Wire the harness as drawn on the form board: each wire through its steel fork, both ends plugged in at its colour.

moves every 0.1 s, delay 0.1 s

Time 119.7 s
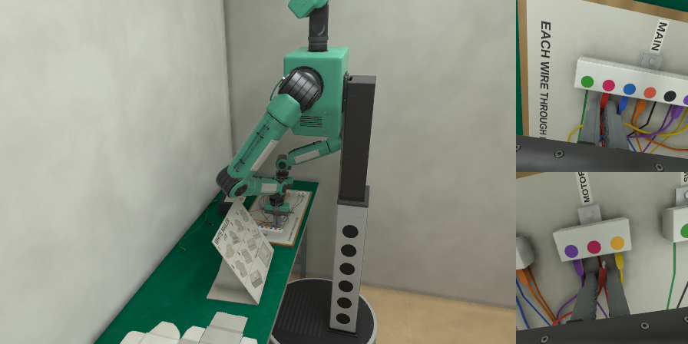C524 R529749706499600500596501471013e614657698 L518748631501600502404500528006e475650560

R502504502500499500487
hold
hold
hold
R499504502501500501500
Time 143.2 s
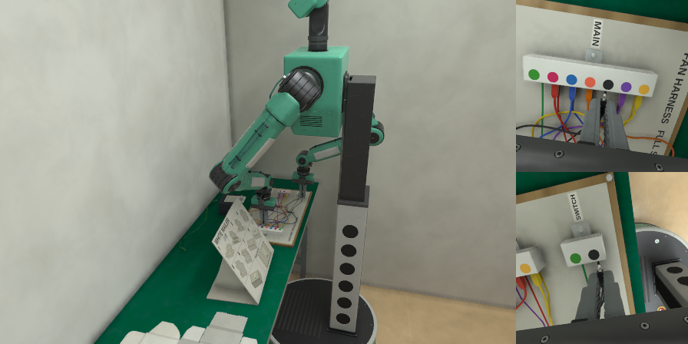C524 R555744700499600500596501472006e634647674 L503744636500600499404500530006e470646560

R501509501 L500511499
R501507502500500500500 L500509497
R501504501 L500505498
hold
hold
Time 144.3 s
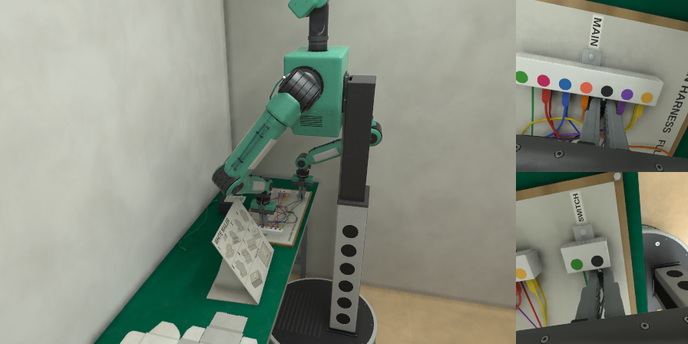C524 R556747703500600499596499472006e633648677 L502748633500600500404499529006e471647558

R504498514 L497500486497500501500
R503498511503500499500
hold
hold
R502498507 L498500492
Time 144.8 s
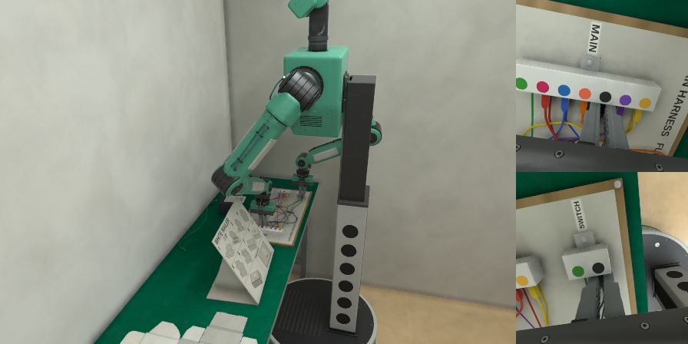C524 R556747704500600499596499472006e633648678 L501748632500600501404499529006e471647557

R502498505 L499500494
R501498502e499501494 L500500496
R500498500503500500510e499501493 L500500498498500500510
R500498500502500500507e499501496 L500500498499500500507
hold
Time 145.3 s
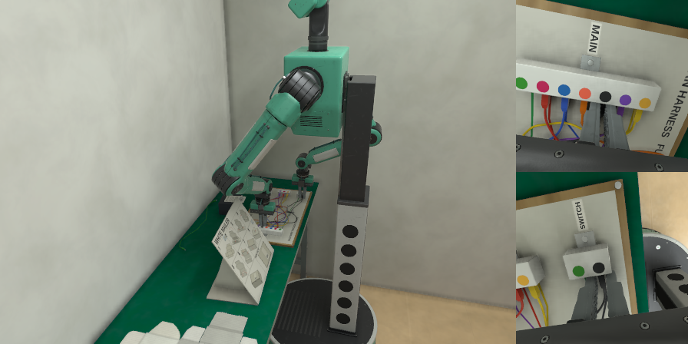C524 R556747704501600502596500472013e632648676 L501748632499600499404500529013e471647558

L501499499
hold
hold
L501498499
R501494499 L501494499
R501488499 L500488500
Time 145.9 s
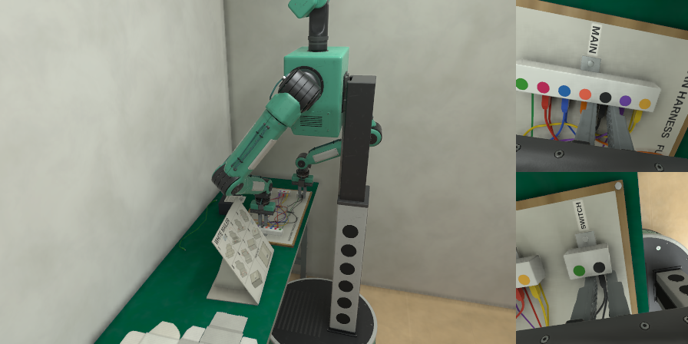C524 R556746704501600502596500472013e633648676 L502747632499600498404500529013e471647558

R500478499 L500478500e490491498
R498471498 L498471499500499500500e487488497
R492471495500499500500 L492471501500497500500
R483476492500498500500 L485477502500495500500
R470483487500497500500e483514498 L474486504501491500500
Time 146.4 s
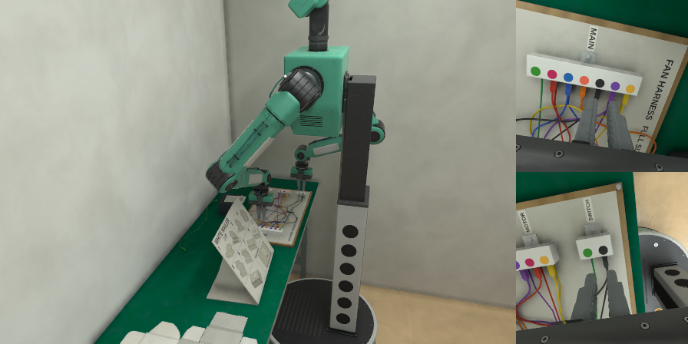C524 R552733703501600502596500473013e635646676 L498734633499600498403500525013e465642555

R459489483499496500500e473522496 L464493506502488500500
R454493480499496500500 L459496507502487499500
R453494480500496500500 L458498507502487499500
R453494479500495500500 L458498507502486500500
R453495479500495500503e459521496 L459498506502486501503
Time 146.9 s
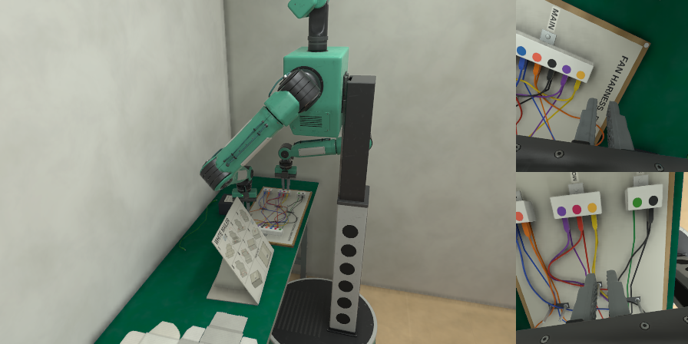C524 R528729693501600502598500481013e617658675 L476732637500600501400500501013e462639553

R452495480500496500500e456520494 L460498503502486501500
R452495480499496500500e455518495 L460499499502487500500
R452495480499495500500e455515496 L461499495502487500500
R452496479500495500500 L461499492502486501500
R453497480500496501500 L463499488502486501500e496494491
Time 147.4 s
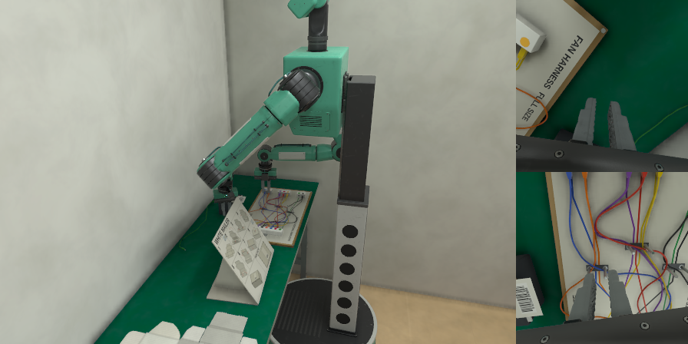C524 R501727683501600501599499490016e593667673 L454732636499600505403500475016e460636550

R453497480500496501500 L464499485502486501500e496494489
R452498480499495500500 L465499481502486501500e497494486
R452498479499495500500 L465499476502486501500
R452499480500496501500 L466500473502486501500
R452499480500496501500 L468500469502486502500
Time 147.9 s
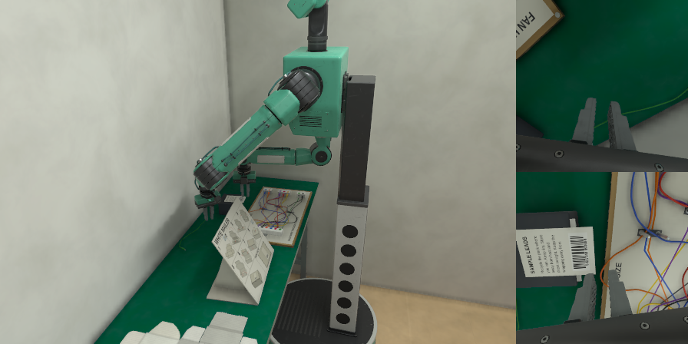C524 R475726672501600501600499498016e568669671 L435732625496600508413500451016e458633542

R453499481499495500500e450495493 L469500466501486502500
R453500480499495500500 L469500465501486501500
R453500480500496501500 L469500465502487501500
R454499481500496501500e450488506 L470501464501487502500e501494484
R458499483499496501500e452486512 L474503469501488502500e500495489
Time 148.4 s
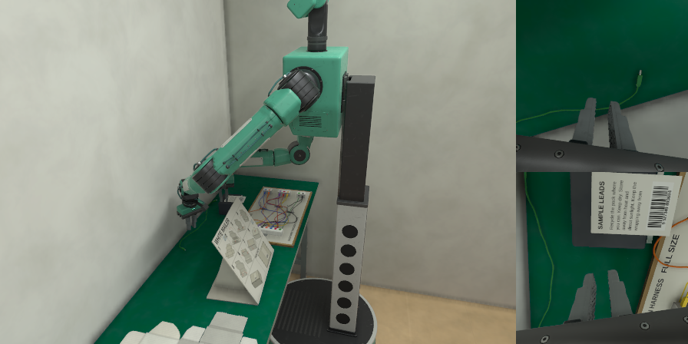C524 R449727661501600501600499506016e541665669 L417733607491599509428500430016e459631531

R465499487499497501500e458486514 L478507475501490501500
R479499492499498500500e472489509 L486513484501493501500
R491499497500499500500 L494516492500496501500
R498499499 L500515498
L501511500
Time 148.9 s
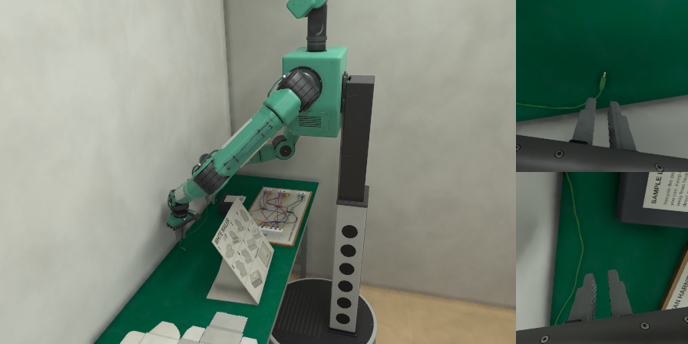C524 R437727657501600500599499510016e529660673 L410740599489599508437500423016e461632531

R501499501 L501506501
hold
hold
hold
hold
hold
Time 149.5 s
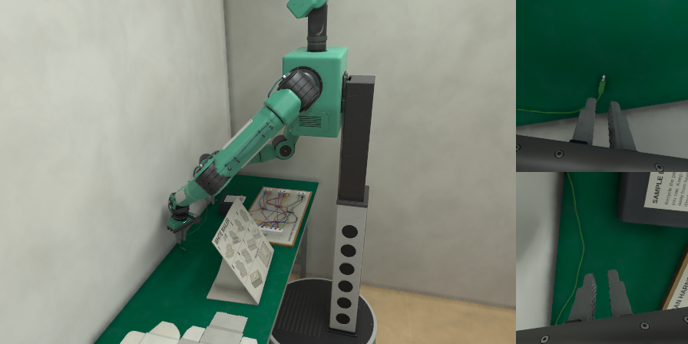C524 R437727657501600500599499510016e529660673 L410742599489599508437500423016e461633533

R502499501 L502499501
R502499502 L502498502
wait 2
L501499500
hold
L501501500
L502504500
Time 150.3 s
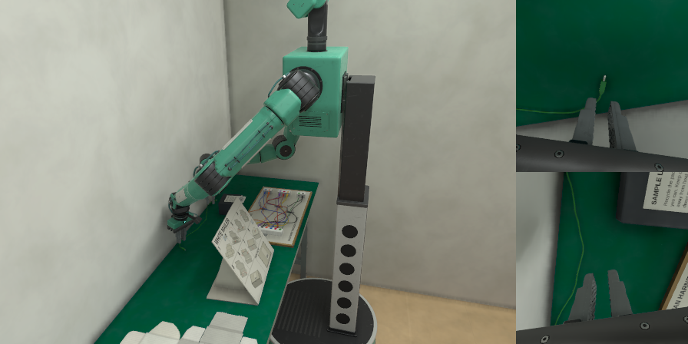C524 R438727657501600500599499510016e529660673 L410742599489599508437500423016e461633533

L502509500500501500500
L502515500
L503518501
L502516501500501500500
L501512500
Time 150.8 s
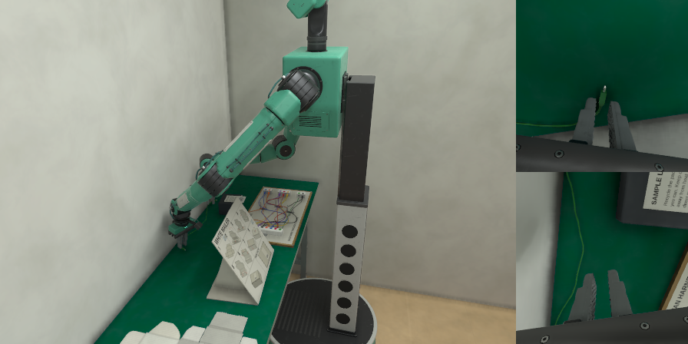C524 R438727657501600500599499510016e529661673 L410750599490599509436500424016e463637538

L502509500
L502505500
hold
hold
hold
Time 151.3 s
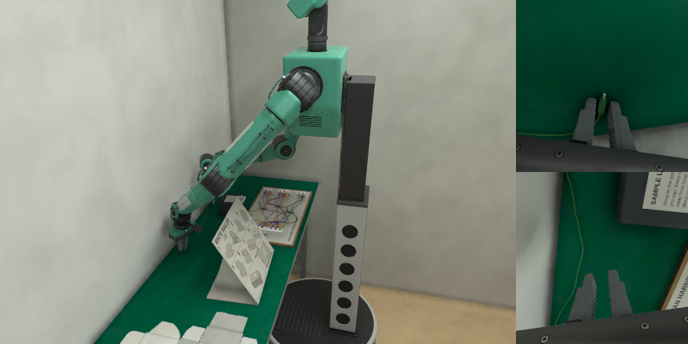C524 R438727658500600500599499510016e529660673 L411752599490599509435500424016e464638540

L501501500500500500484
hold
hold
L502501502
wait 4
L502495502
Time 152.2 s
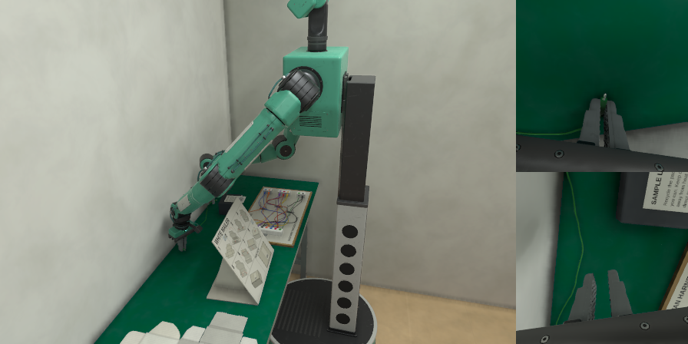C524 R438727657500600500599499510016e529660673 L410752598489599508435500424006e464638540

L502488501
R501500501 L502476498500501500500
R502501501 L505467494500503500500e492483475
R502503500 L512464488500507500500e494479467
R502506500 L518465482500510500500
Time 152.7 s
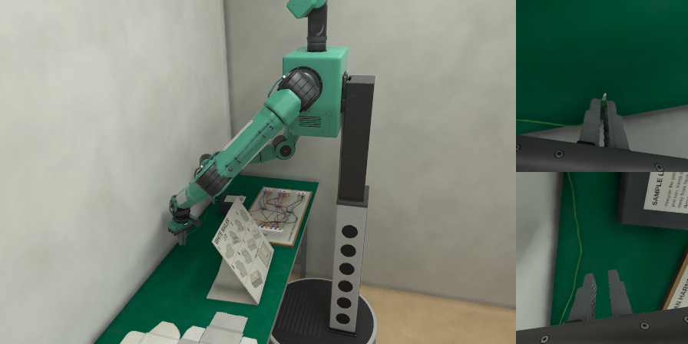C524 R438728658501600500599499510016e529661673 L413740596490599509431500427006e461632528

R501507500 L522466479500513500500
R501508501 L524466478500514500500
R501508501 L525466478500514500500
R501508501 L525467478500514500500
R500508501 L524468478500514499500
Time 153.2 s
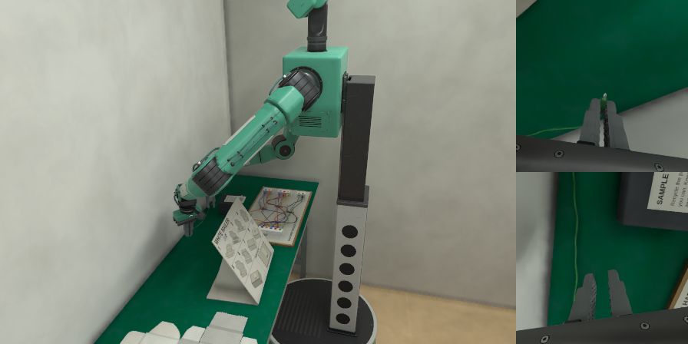C524 R438733658501600500599499510016e528660673 L425722584492599512416499446006e464619506

R501508501 L524468478500514499500
R501508501499500501500 L524467478500514500500e508472471
R501508500 L525467478500513500500
R502508501 L525467478500513500500
R501508501 L524468478499514500500
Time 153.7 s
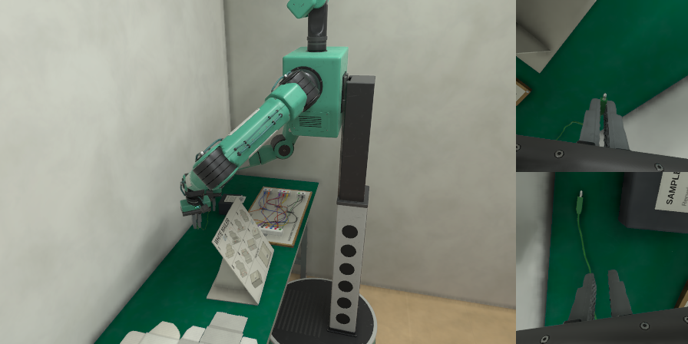C524 R438738658500600500599500510016e527660673 L437705571495599514405500469006e471604489

R501508501 L524469479499514500500
R501507500 L522472480500512499500
R501505500 L517478486500509499500
R501503500 L511486493500507500500
L505496505
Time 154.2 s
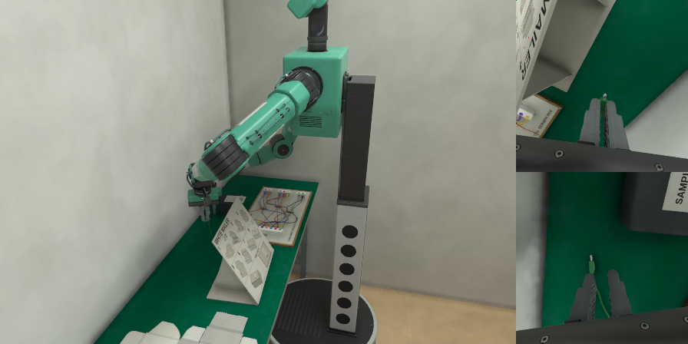C524 R438741658500600500599500510016e526659673 L447692562498599514401500489006e478594479

R501500501 L500504513500501500500
L499506516
L499505513
L500503508
hold
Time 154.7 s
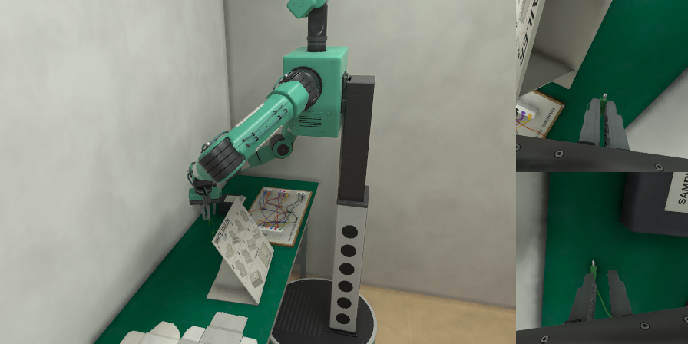C524 R437742658500600500599500510016e526659673 L446695568499599514401500490006e475598483

hold
hold
R499503499498502500500
R497506497496504500500e490495502
R495511494493508500500e485492504
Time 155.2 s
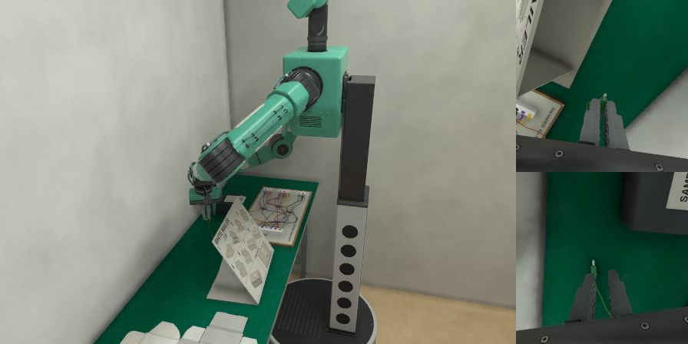C524 R437743657500600497600500507016e524658673 L446695568499599514401500490006e475598483

R493514494491510500500e482490502
R495515495492508500500
R498514497496504500500
R501511499498502500500
R501507500
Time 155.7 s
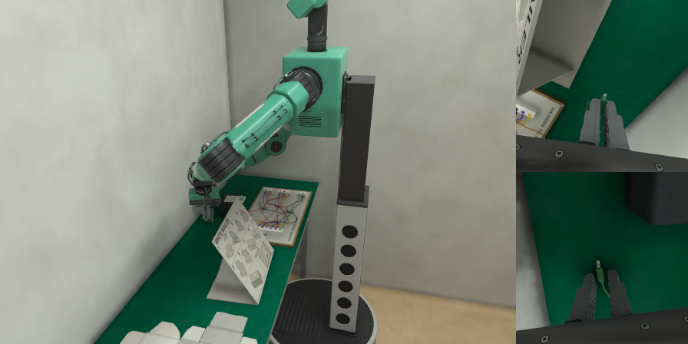C524 R434751654500599486600500496016e517654673 L446695568499599514401500490006e475598483

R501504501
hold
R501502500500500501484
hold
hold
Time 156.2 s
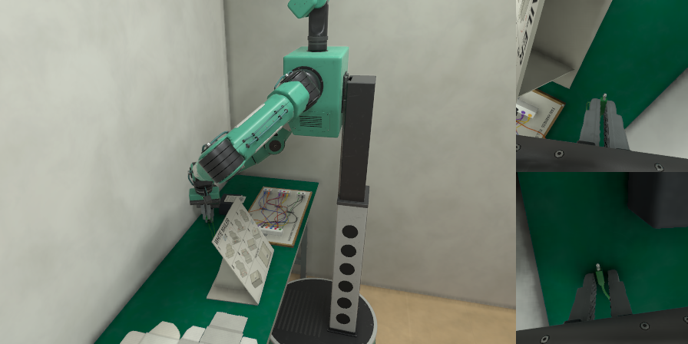C524 R435751654499599486600500495006e517654673 L446695568499599514401500490006e475598483

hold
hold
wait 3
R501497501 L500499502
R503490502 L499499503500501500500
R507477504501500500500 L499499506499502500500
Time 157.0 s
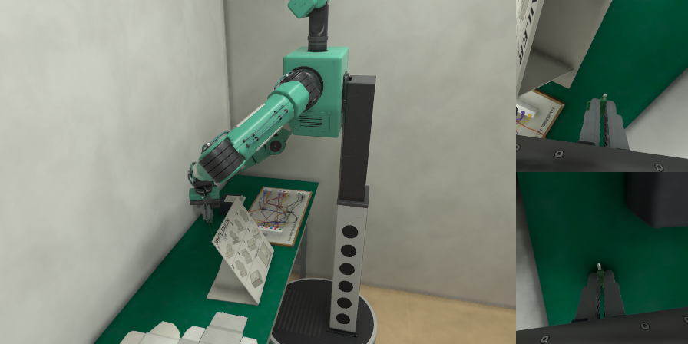C524 R434751654499599486600501495006e519656674 L446695569499599514401500490006e474598483

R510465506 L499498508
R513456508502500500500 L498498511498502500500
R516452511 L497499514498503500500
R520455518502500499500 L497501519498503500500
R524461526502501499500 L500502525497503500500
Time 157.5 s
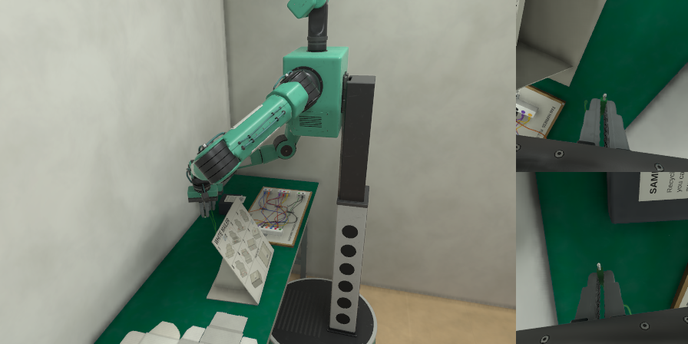C524 R441730659498599489600501495006e534663678 L444695574500599511400500494006e469602489

R528468533502502499500 L503503529497504500500e480511525
R531475538502503499500 L505504531497504500500
R533483542501503499500e529507519 L507504533497504500500
R533488543501503500500 L509504534498504500500
R532491544502503500500 L509505533498504501500
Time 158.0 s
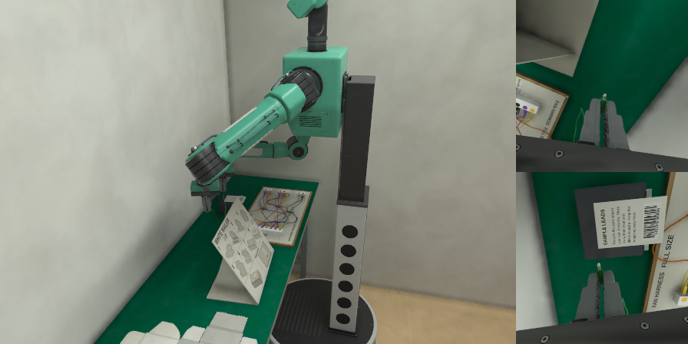C524 R456717678499600492600500490006e552667689 L446697590501600506400501502006e460609503

R532492544502503499500 L509505533498504501500
R532494545502503499500 L509505534498504500500
R532495545502503500500e528498520 L509505534497504500500
R532494544501503500500e528497518 L509505534497504500500
R532494543501503500500e527496520 L510505534498504501500
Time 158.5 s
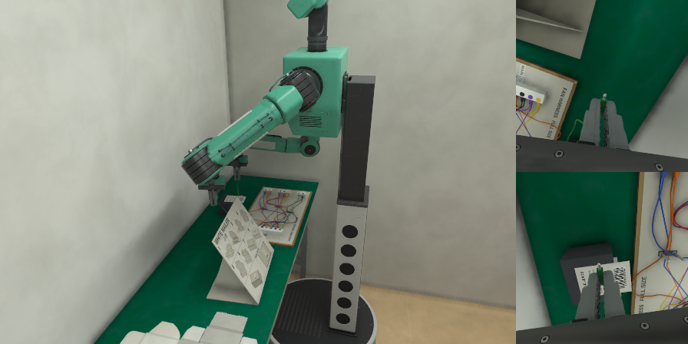C524 R473713701499600495599501485006e568667700 L450700608500600501400500509006e454617521

R532494544502503499500e526495521 L510506533498504501500
R533494544502503499500e526493520 L510506532498504500500
R534495542502503500500e528492518 L512506531498504500500
R537497539502503500500e531491516 L516507529498504500500
R541499535501504500500e534491513 L522508525498504501500
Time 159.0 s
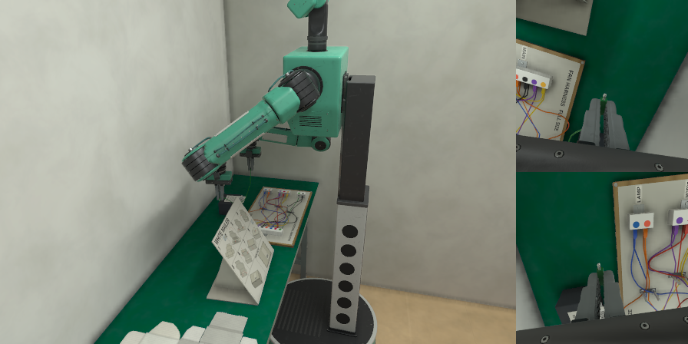C524 R491711724499600498598501479006e585663710 L456704626500600497401500517006e451623540

R544500531501504500500e536490509 L528510521499504501500
R547503525501503499500e539489504 L534512515500504500500
R549505519501503499500 L539513510501504500500
R551508510501503500500 L545514503501504500500
R551511504501503500500 L548515498502504500500
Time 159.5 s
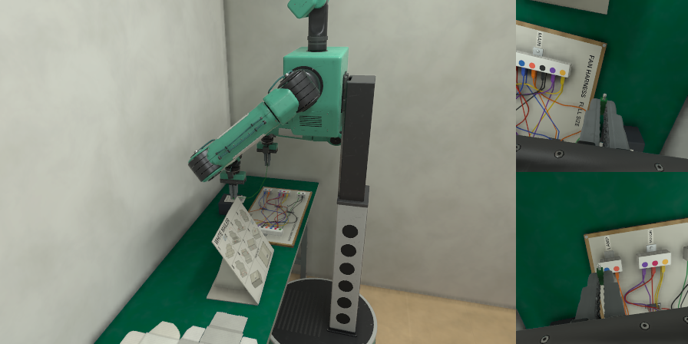C524 R516713738500600499596500473006e607656711 L473711635499600496403500524006e456631550

R550513499501503500500e540486484 L550516492502503499500e514516500
R549513495500503500500e537486480 L550516488502503499500e514516497
R547514491499502500500e535485480 L548517484503503499500e516516491
R543515487497502500500e532484481 L546518480504503498500
R537516481496501501500e527486480 L541518474506503498500
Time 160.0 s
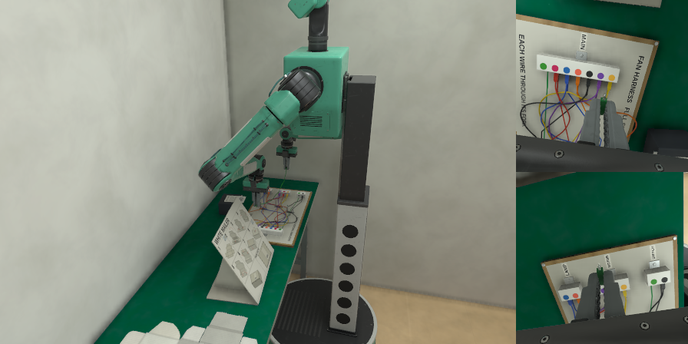C524 R542720736499600499595500468006e628648701 L500720629500600501405500530006e464640546

R531516477495501502500 L535518468506502498500
R522515474494500502500 L527517466506501498500
R515512476494500502500 L520514468506501498500
R510509482496500501500 L513510476505501498500
R506505489497500501500 L507506485503501499500
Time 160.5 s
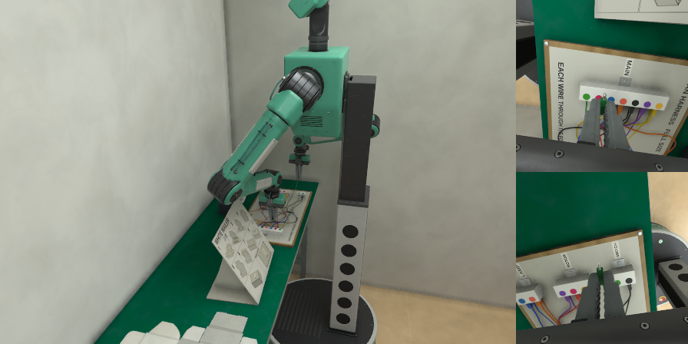C524 R554728724496599489594500467006e636643693 L515729613504599511406500533006e472642529

R503502495 L504503493
hold
hold
L500499499
hold
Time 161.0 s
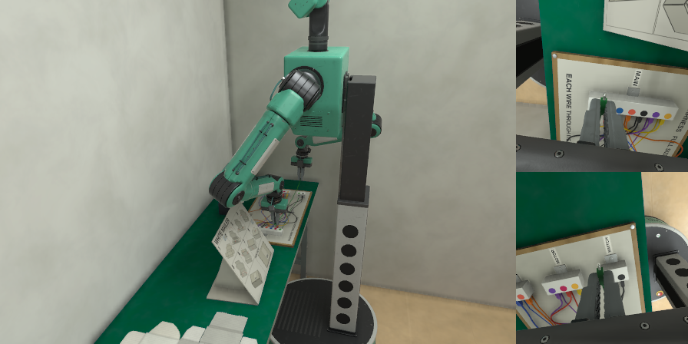C524 R555729722495599487594500467006e637643693 L516730610505599513406500534006e472642527

hold
R500500499 L500500499
R500500498 L500501498
hold
hold
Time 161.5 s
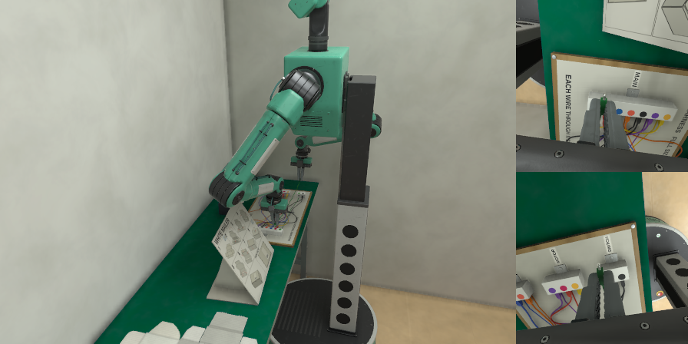C524 R555729722495599487594500467006e636643692 L516730610505599513406500534006e472642527

L500499499
hold
R501501500 L501501499
R501504500 L501504499
R501509499 L501510500
R502515499e494506496 L502516500500499500500
R502520500e493507496 L503520500
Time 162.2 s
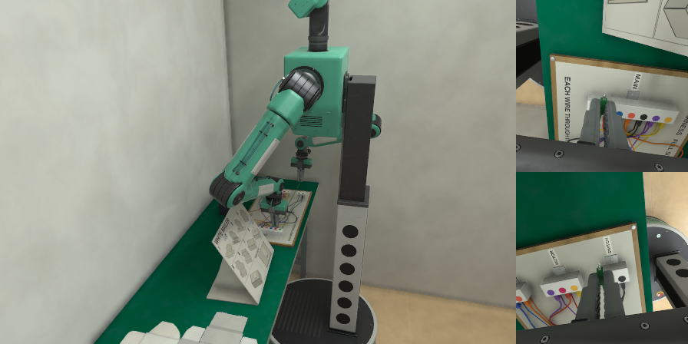C524 R555733722495599487594500467006e635644692 L516734610505599513406500533006e474643527

R501521500e492507498 L502521499
R501518500e493506499 L501518499501500501500
R501512499 L500513499
R500507497 L502507502
R499502492501499500500 L504503507500499500500
